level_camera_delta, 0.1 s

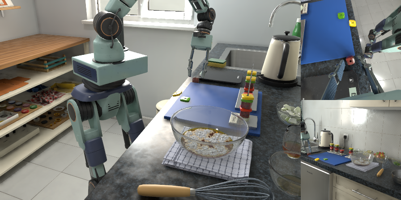R 222 392 1191, -17 90 -41, -95 -4 30, 48. Base. Camera 442, 0 41 91, 100 0 0

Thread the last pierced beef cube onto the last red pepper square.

R497518491500500499477
